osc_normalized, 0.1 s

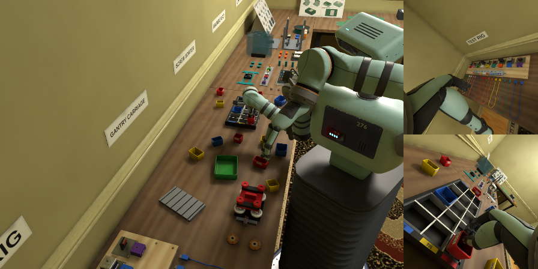R -118 -590 63, -1 -1 -100, -90 -43 2, 0, tips 13 34 104, 20 45 106, 5 46 105. L 468 -10 514, 0 1 -100, -100 0 0, 81, tips 13 10 103, 18 -89 104, 3 -90 105. Base. Camera 974 327 985, -51 -63 -59, -76 65 -4

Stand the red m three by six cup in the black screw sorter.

[-0.005, -0.001, -0.006, 0.000, 0.000, 0.000, 1.00, 0.000, 0.000, 0.000, 0.000, 0.000, 0.000, 0.000, 0.000, 0.000, 0.000, 0.000, 0.000, 0.000, 0.000, 0.000, -1.00, 0.000, 0.000, 0.000, 0.000, 0.000, 0.000, 0.000, 0.000, 0.000, 0.000, 0.000, 0.000]
